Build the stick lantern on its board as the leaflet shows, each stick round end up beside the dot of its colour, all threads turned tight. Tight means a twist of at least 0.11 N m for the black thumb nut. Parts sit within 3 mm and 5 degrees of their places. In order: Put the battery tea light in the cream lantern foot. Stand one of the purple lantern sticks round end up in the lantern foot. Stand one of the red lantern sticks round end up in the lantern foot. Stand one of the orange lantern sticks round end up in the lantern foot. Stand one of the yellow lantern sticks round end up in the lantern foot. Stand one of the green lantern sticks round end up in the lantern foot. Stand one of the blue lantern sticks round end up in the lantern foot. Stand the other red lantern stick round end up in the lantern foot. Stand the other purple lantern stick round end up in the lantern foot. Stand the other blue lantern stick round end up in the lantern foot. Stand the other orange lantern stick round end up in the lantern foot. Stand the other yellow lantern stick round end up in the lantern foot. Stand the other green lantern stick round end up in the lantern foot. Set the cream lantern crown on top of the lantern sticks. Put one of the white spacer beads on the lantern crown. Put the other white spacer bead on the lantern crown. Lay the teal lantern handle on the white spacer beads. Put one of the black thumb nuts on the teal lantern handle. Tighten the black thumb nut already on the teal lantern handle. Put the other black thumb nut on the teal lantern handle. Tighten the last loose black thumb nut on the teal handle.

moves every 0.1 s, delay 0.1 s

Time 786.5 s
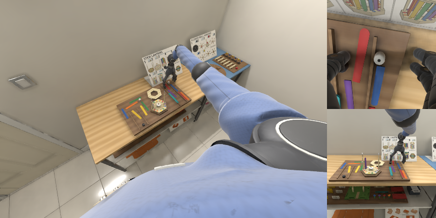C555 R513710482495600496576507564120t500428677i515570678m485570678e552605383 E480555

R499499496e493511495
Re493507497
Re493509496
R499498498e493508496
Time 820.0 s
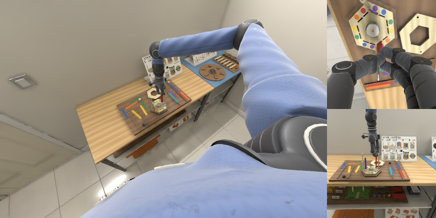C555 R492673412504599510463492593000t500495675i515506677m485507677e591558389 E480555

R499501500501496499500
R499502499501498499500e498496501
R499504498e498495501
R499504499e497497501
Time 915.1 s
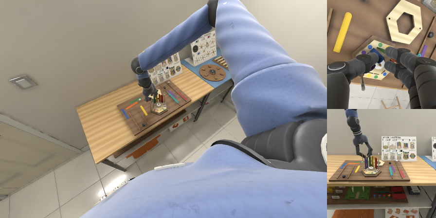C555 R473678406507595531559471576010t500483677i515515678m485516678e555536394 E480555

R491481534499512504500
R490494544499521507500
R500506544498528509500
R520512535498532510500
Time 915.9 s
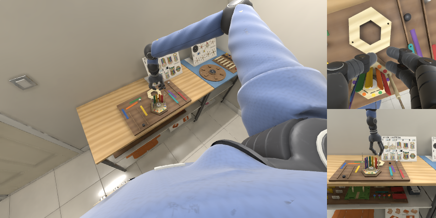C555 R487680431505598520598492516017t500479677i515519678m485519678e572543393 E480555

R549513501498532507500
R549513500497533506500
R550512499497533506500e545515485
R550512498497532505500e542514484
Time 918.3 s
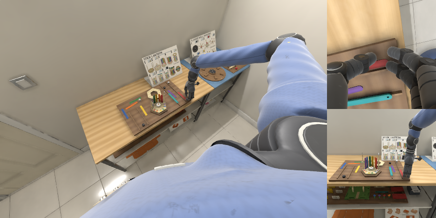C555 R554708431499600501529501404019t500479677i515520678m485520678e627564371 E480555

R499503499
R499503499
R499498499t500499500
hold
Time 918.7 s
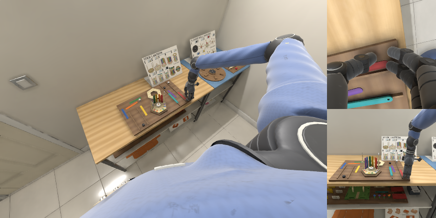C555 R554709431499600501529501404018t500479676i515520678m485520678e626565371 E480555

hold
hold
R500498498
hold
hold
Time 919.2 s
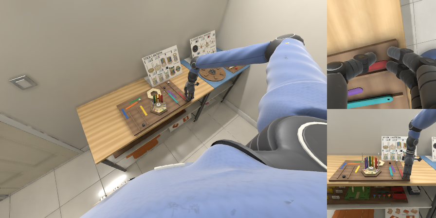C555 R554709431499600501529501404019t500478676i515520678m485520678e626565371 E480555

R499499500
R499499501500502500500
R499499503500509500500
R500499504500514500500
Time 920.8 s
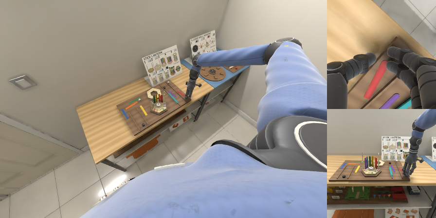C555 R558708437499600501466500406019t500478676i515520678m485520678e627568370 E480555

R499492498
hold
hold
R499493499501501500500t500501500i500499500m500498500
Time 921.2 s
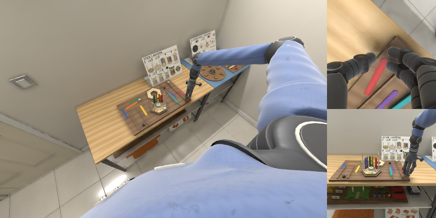C555 R558706437499600501466501406019t500478676i515520678m485520678e627567370 E480555

R497486499501504500500t500504500i500496500m500495500
R491482501500512500500
R483483504499520500500t500504500i500496500m500496500
R479490505500522499500t500501500i500499500m500499500
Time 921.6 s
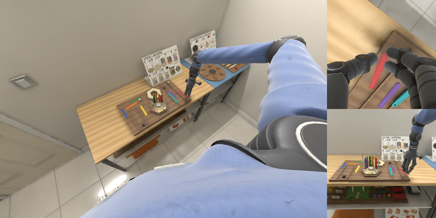C555 R555700438499600502454501411012t500482676i515517678m485516678e628566370 E480555

R481500504500519499500t500505498i500497499m500496498
R488508502500512500500t500501500i500499500m500499500
R496511500t500505498i500497499m500496499
R499506498t500507497i500494498m500494498
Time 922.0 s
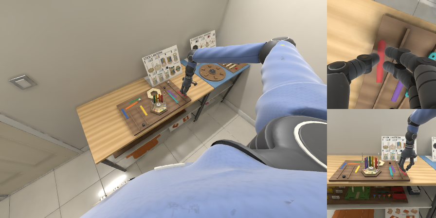C555 R549702439500600501434501424007t500485676i515515677m485514677e623569373 E480555

Rt500499501i500500501m500501501
Rt500499501i500500501m500500501
Rt500495503i500503502m500504502
R500499499
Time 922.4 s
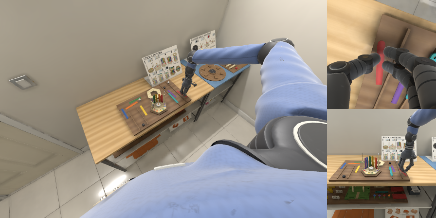C555 R549703439500600501435501424004t500486675i515513678m485512678e622570373 E480555

R500500500
R501501500
R500503499
R500504499
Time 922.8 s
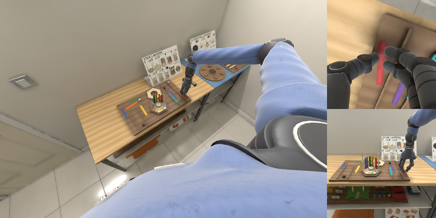C555 R549704440500600501435501424007t500484677i515514678m485514678e622570373 E480555

R499504499
R499504498
R499504498
R500503499
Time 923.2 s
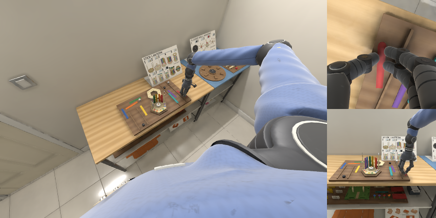C555 R549707439500600501435501424007t500484677i515514678m485514678e621571373 E480555

R500503499e496500502
R499504499e495502502
R499504499e495505502
R499498499
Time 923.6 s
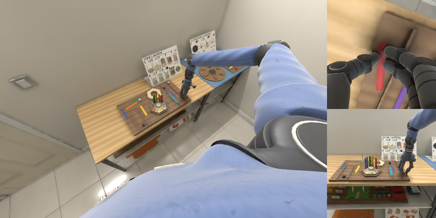C555 R549709440500600501435501424007t500484677i515514678m485514678e620572374 E480555

R500498499m500501500
hold
hold
hold
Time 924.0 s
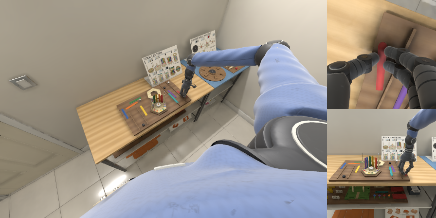C555 R549709440500600501435501424007t500484677i515514678m485515678e620572373 E480555

hold
Rt500502500i500498500m500498500
Rt500505500i500495500m500495500
hold
Rt500505500i500494500m500495500
Rt500501499i500499499m500499499
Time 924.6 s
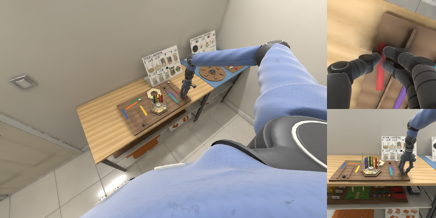C555 R549709440500600501435501424001t500488677i515511678m485511678e621572373 E480555

Rt500504498i500497498m500496498
Rt500507497i500495498m500494498
Rt500508497i500494498m500494498
hold
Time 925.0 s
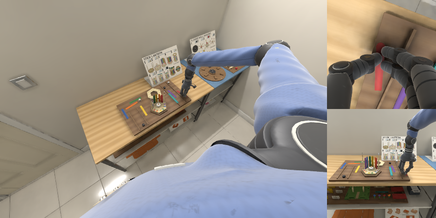C555 R549709440500600501435501424000t500490676i515509678m485509677e621572373 E480555

R499496499
R499492499
R499487498
R499484498
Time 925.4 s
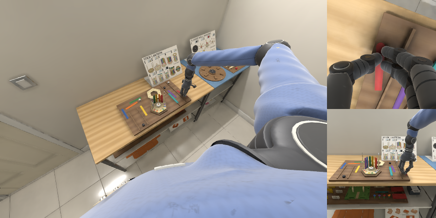C555 R549708440500600502435501424000t500490676i515509678m485509678e621571373 E480555

R499487499
hold
hold
R497492496500501501500
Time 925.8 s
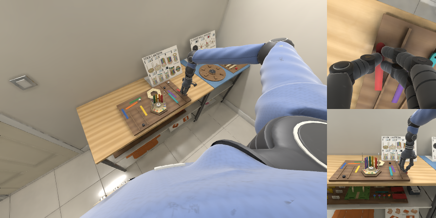C555 R549703440500600502435501424000t500490676i515509678m485509678e622570373 E480555

R493484492501504503500
R487482484502512511500
R483483477502522520500
R482485476500528526500e550507460
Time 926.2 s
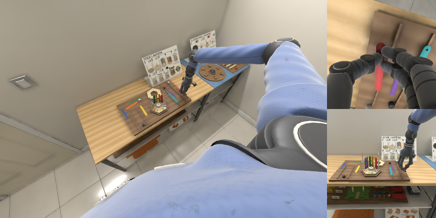C555 R546699436492600503428497430000t500490676i515509678m485509678e629569369 E480555

R482487477498530528500e549508456
R481489478495531529500e545508456
R481490478492532530500e539510458
R482490478490531531500e534509460
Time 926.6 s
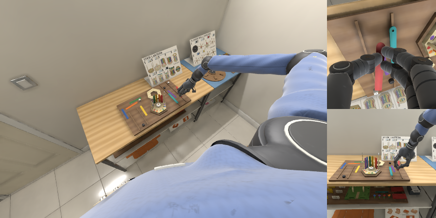C555 R537693428459590512412465467000t500490676i515509678m485509678e648572352 E480555

R483491478488530531500e529508463
R483492478486529531500e522510469
R483493478485528531500e517513473
R483493479484528531500e512515478
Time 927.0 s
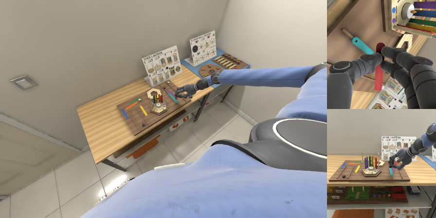C555 R528689419432569523432428515000t500490676i515509678m485509678e660575337 E480555

R483493479482527531500e508517482
R482493478482526531500e503521487
R481494479482526531500
R481494479481525532500
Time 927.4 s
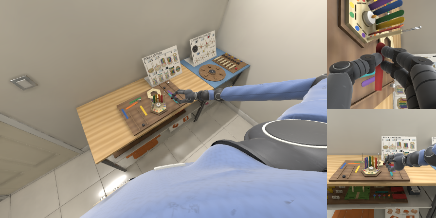C555 R520686411419544539482418554000t500490676i515509678m485509678e663581330 E480555

R482494479481524533500
R481495478481524533500
R480495479481523533500e482551493
R480495479482523534500e477557492
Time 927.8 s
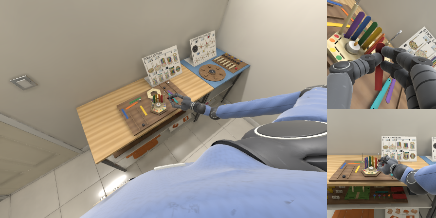C555 R512683404421520559539443572000t500490676i515509678m485509678e660597326 E480555

R480496479484522533500e472562489
R479497478487518527500
R478498480491514521500
R483503488495509512500
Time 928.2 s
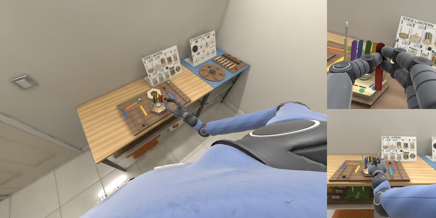C555 R504680396436504577576488564000t500490676i515509678m485509678e650619323 E480555

R489508495498504505500
R495506498
R498502498501501500500
hold
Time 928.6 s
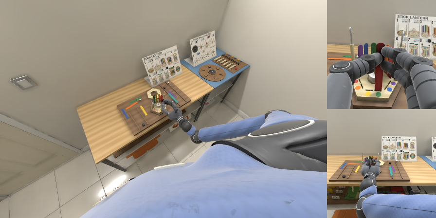C555 R500683393442501581581500558000t500490676i515509678m485509678e644630320 E480555

hold
R499498499
R498498501
R497499502
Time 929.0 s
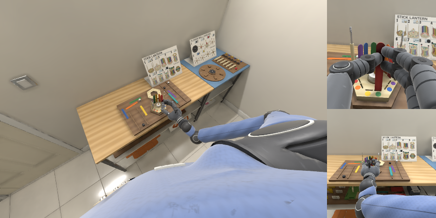C555 R500683393442501582582500558000t500490676i515509678m485509678e644631320 E480555

R498501501500499501500
R499503499
R500504498500500500500
R499504498
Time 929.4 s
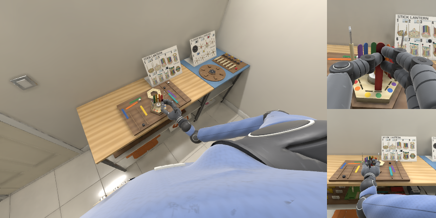C555 R499684394442500581581501558000t500490676i515509678m485509678e643631320 E480555

R499504499
R499504499
R499504499
R500504499
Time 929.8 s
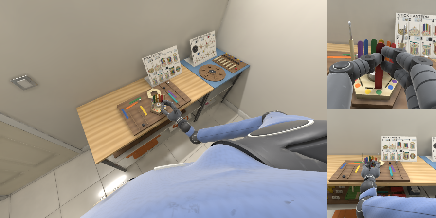C555 R499686394442500581581501558000t500490676i515509678m485509678e642633320 E480555

R500505499e499499503
R499505499
R499503499
hold
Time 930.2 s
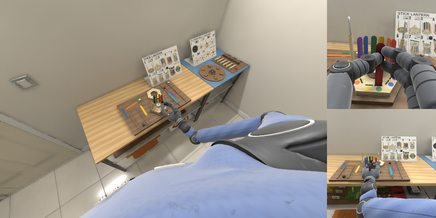C555 R499689394442500581581500558000t500490676i515509678m485509678e641633321 E480555

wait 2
Rt500506497i500495498m500496498
Rt500500499i500501499m500501499
Rt500494500i500506500m500506500
Rt500492500i500508500m500508500
Rt500492501m500507501
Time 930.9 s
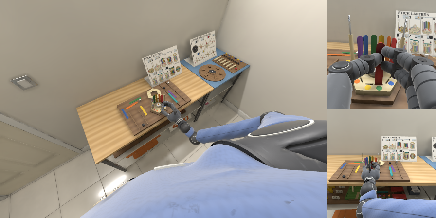C555 R499689394442500581581501558000t500489676i515510677m485510677e641633320 E480555

hold
hold
hold
R501496496
R505491492
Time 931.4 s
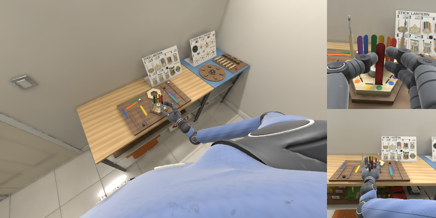C555 R499689394442500581581501558012t500482677i515517678m485517678e641633320 E480555

R506489492500492495500e522474500
R503489496501481489500
R502489500502474485500
R501490502502472483500
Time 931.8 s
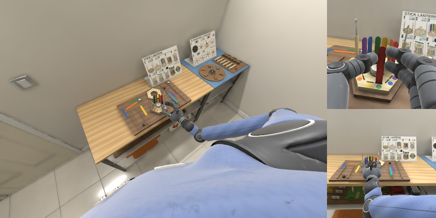C555 R500686391432505574573494568013t500481677i515517678m485517678e649623322 E480555

R500491502503472482500
R500491502505472481500
R500491502506473480500
R499490503506473480500
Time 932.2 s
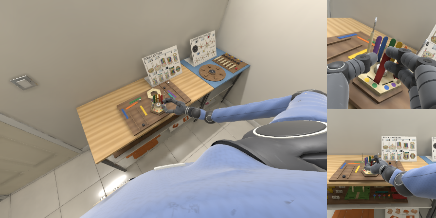C555 R499683391413522544538474589013t500481677i515517678m485517678e659598328 E480555

R498490504507474479500
R498491504509475478500
R497491503509475478500e487477527
R496490503510476478500
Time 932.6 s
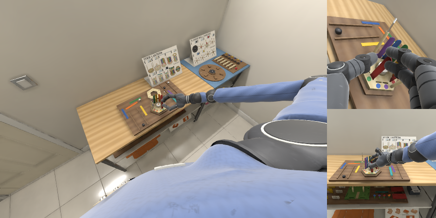C555 R499680392412545515494459591013t500481677i515517678m485517678e659586335 E480555

R495490503511476477500
R495491502512477475500
R494490502513477474500
R493490502514476473500m500502501e456484547
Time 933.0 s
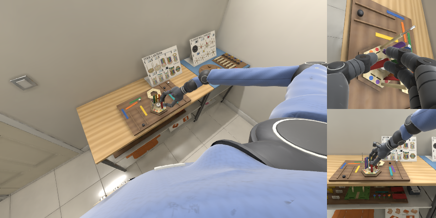C555 R498678393429571498451454574012t500481677i515517678m485515678e650579348 E480555

R492490501515477471500e447482551
R493491501516479470500m500501500e437482552
R493492501515480470500e431480551
R493492501514483472500
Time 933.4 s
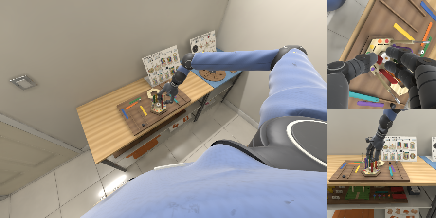C555 R496675393463593498416468543013t500481677i515517678m485517678e630572368 E480555

R492493500514485473500
R493500500512488477500e430484534
R495511500508492484500e445486523
R498516500505496490500e464489514
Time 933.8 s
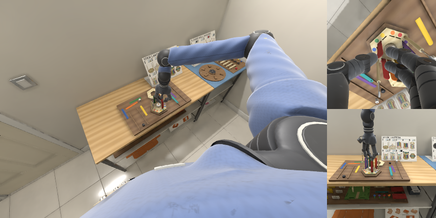C555 R495674394497599512402495519013t500481677i515517678m485517678e601565384 E480555

R499515500e480494507
R500509499e492496503
R500503498e499498501
Re501501500
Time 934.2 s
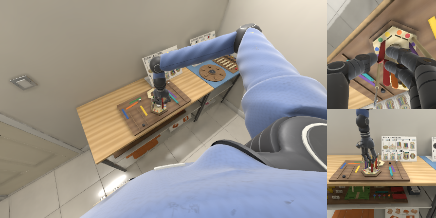C555 R495681394505598516401503515013t500481677i515517678m485517678e591561388 E480555

hold
hold
R498497499e501497500
Rt500505500i500496500m500496500e500492501
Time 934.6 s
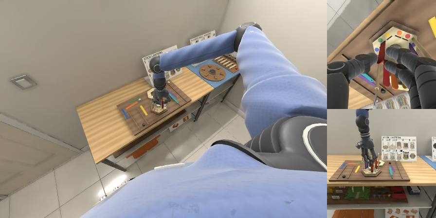C555 R495681394505598517401503515013t500481677i515517678m485517678e591561389 E480555

Rm500495500
R500499499t500505500i500495500m500495500
Rt500505500i500495500m500495500
Rt500505500i500495500m500495500
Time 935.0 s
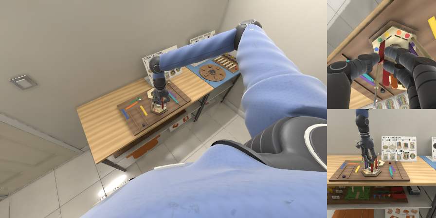C555 R495681394505598517401503515005t500486677i515513678m485513678e590559389 E480555

Rt500505500i500495500m500495500
R499497498t500502499i500499499m500498499
R499492498t500505497i500496498m500496498e500488501
R499485499500498500500t500509496i500493497m500492497e498473502
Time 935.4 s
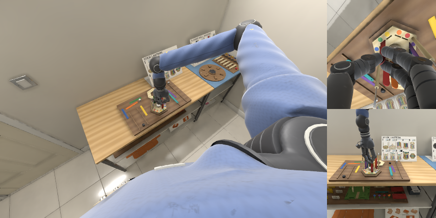C555 R495681394505598517401503515000t500491677i515508678m485509678e590559389 E480555

R497479500498488499500t500511495i500492497m500491496
R496479500497477499500e502465499
R495485501496467499500e505470498
R492489502496460499500m500492497e508485497
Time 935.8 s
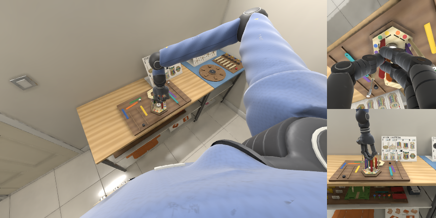C555 R494674394503599515400504497000t500494675i515506676m485507677e589546390 E480555

R492494502496458499500t500508497e510500497
R491494503496459500500e512504497
R490496503497459501500e511504497
R490498502498458502500e506498498
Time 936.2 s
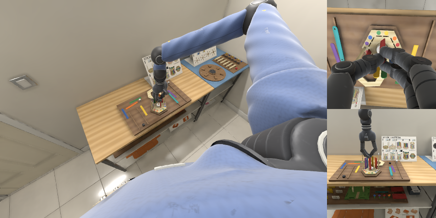C555 R490671396497599510420503440000t500494675i515506676m485507677e591542389 E480555

R490497502499457502500t500508496i500494498
R490497502500456503500m500491496
R490500501501457504500
R490499502502458505500e505496498
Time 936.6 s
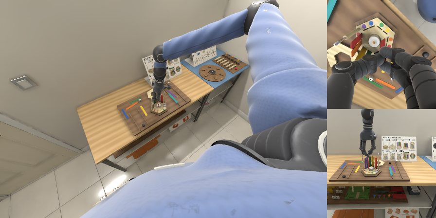C555 R486671397490599503474501404000t500494675i515506677m485507678e593542388 E480555

R491501500502463504500
R492502499502470504500
R494506497501481503500
R497509495501491501500
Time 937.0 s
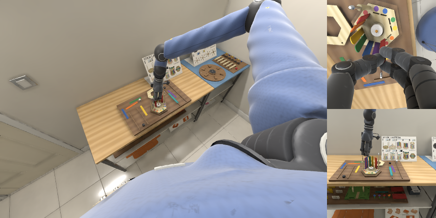C555 R482671398484599499529504404000t500494675i515505677m485507678e593539388 E480555

R498506495
hold
R499499499500500501500
hold
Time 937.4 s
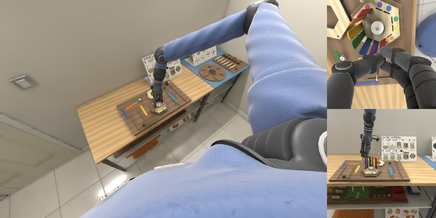C555 R481674397483599498536505407000t500494675i515505677m485507678e592541388 E480555

hold
hold
R498499498499497499500
R497500497499494498500
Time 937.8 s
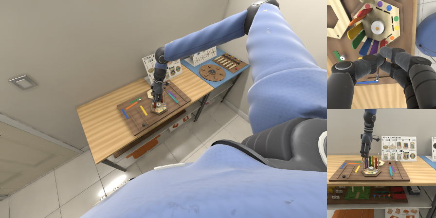C555 R481674397482598498537505407000t500494675i515505677m485507678e593542388 E480555

R497502497499495499500
R499503498
R500504498
R500505498
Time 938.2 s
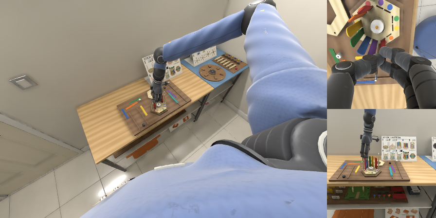C555 R480676396484599495542503409000t500494675i515505677m485507678e591542389 E480555

R499505499
R499504499
R499504498
R499504498
